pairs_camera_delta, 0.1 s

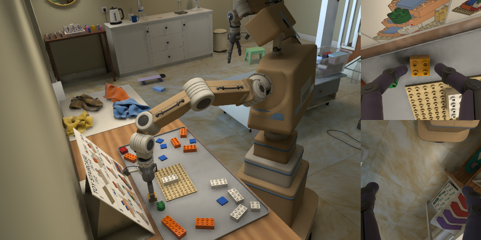R 322 -374 1691, 8 86 50, -57 45 -69, 126, tips 0 -74 146, 0 74 147. L -111 283 1098, 9 86 50, -22 -47 86, 41, tips 0 29 146, 0 -28 146. Base. Camera 814, -8 -86 -50

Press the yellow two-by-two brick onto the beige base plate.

R: position x=+0 y=+0 z=+0 rotation rx=+0.0 ry=+0.0 rz=+0.1 index index_x=+0 index_y=+0 index_z=+0 | L: position x=+0 y=+6 z=+2 rotation rx=+0.0 ry=-0.4 rz=+0.0 thumb thumb_x=+0 thumb_y=-1 thumb_z=+0 index index_x=+0 index_y=+0 index_z=+0 | base forward=+0 left=+0 turn_left=+0.0
